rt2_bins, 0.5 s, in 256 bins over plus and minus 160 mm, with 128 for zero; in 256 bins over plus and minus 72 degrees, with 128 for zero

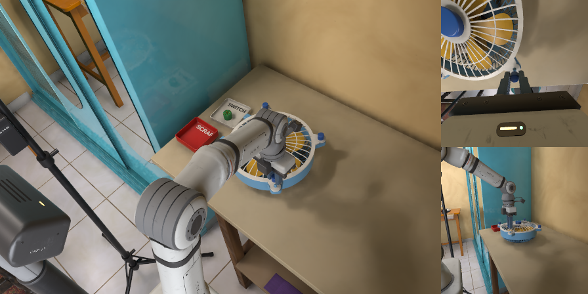R 475 100 140, 2 2 -100, 0 -100 -2, 18. Camera 20 -334 1095, 36 51 -78, 68 -72 -16

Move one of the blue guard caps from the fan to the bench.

0 126 126 133 127 128 129 254
